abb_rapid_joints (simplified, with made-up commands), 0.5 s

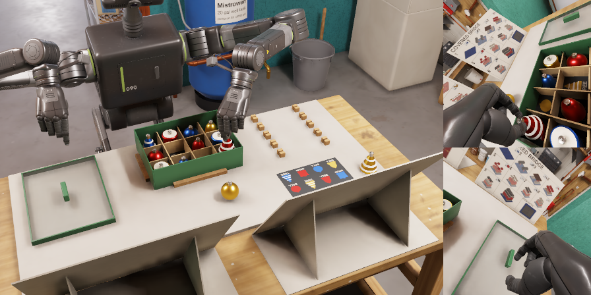R joints 145 72 -95 127 -92 91 -121, 423 -286 1028, 4 0 -100, 100 -9 4, 17, tips 15 25 124, 15 70 125, 6 43 74, -10 40 66, -21 40 59. L joints 131 50 -101 106 103 -55 12, 530 131 983, 6 -5 -100, -71 70 -8, 1, tips 16 -35 124, 16 -57 126, 6 -45 63, -10 -43 56, -22 -42 51. Torso joints 158. Base. Camera 1575 -297 1852, -72 28 -63, 37 93 -1
T_ROB_R: MoveAbsJ [145.0,71.9,-95.0,127.3,-91.6,90.7,-120.7], v10, fine, tool0;
T_ROB_R: g_MoveTo 16.7;
T_ROB_R: Set_thumb [15.1,24.6,124.0];
T_ROB_R: Set_index [15.4,69.7,125.3];
T_ROB_R: Set_middle [6.1,43.0,74.2];
T_ROB_R: Set_ring [-10.2,40.5,65.6];
T_ROB_R: Set_little [-21.1,39.5,59.1];
T_ROB_L: MoveAbsJ [130.9,49.8,-101.4,105.6,102.8,-55.2,12.1], v10, fine, tool0;
T_ROB_L: g_MoveTo 1.2;
T_ROB_L: Set_thumb [15.7,-34.5,124.1];
T_ROB_L: Set_index [16.2,-56.6,125.9];
T_ROB_L: Set_middle [6.2,-44.8,62.6];
T_ROB_L: Set_ring [-10.1,-43.1,55.8];
T_ROB_L: Set_little [-21.9,-41.5,50.7];
Set_torso [157.6];
Set_base [0.0,0.0,0.0];

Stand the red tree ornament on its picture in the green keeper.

T_ROB_R: MoveAbsJ [144.9,72.1,-95.1,127.5,-91.7,90.7,-120.7], v10, fine, tool0;
T_ROB_R: g_MoveTo 16.9;
T_ROB_R: Set_thumb [15.3,24.7,124.0];
T_ROB_R: Set_index [15.4,69.4,125.3];
T_ROB_R: Set_middle [6.1,43.1,74.5];
T_ROB_R: Set_ring [-10.3,40.4,65.6];
T_ROB_R: Set_little [-21.5,39.5,58.5];
T_ROB_L: MoveAbsJ [128.5,50.6,-104.2,108.1,98.9,-51.0,13.7], v80, fine, tool0;
T_ROB_L: g_MoveTo 0.6;
T_ROB_L: Set_thumb [17.0,-42.9,121.8];
T_ROB_L: Set_index [17.8,-48.3,122.3];
T_ROB_L: Set_middle [6.2,-44.9,62.6];
T_ROB_L: Set_ring [-10.2,-43.4,55.6];
T_ROB_L: Set_little [-21.5,-41.5,50.6];
